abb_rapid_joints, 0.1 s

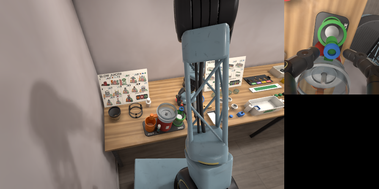R joints -19 31 -33 129 34 30 118, 543 -83 223, -2 0 -100, -93 -36 1, 45, tips 0 -35 176, 30 125 157, 0 33 178, -30 123 159. Torso joints 597. Base. Camera 17 203 985, 65 0 -76, -1 -100 0
MoveAbsJ [-18.5,31.2,-32.9,128.6,34.3,29.8,117.5], vmax, fine, tool0;
g_MoveTo 44.6;
Set_thumb [0.0,-35.4,175.9];
Set_index [30.3,124.6,157.1];
Set_middle [0.0,32.6,177.7];
Set_ring [-30.3,122.5,159.0];
Set_torso [596.9];
Set_base [0.0,0.0,0.0];

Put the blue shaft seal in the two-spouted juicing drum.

MoveAbsJ [-18.9,31.5,-33.2,128.5,34.1,29.9,117.9], vmax, fine, tool0;
g_MoveTo 45.2;
Set_thumb [0.0,-35.8,175.9];
Set_index [30.3,124.3,157.4];
Set_middle [0.0,33.0,177.5];
Set_ring [-30.3,125.1,156.4];
Set_base [0.2,0.0,0.0];
